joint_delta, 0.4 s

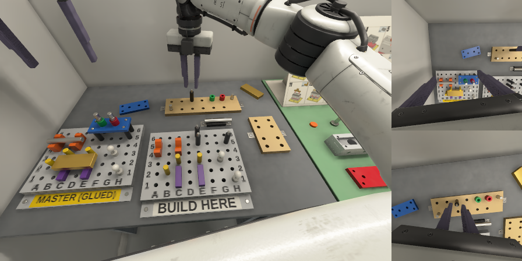R joints 98 6 -88 41 -86 98 -122, 609 -98 945, -1 0 -100, -39 -92 0, 27. L joints 125 21 -118 50 123 -101 24, 570 234 1087, 0 0 -100, 0 -100 0, 128. Torso joints 291. Base. Head -12 51. Camera 144 -16 1254, 61 -13 -78, -21 -98 0

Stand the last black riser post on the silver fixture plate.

R498503499508498495504500
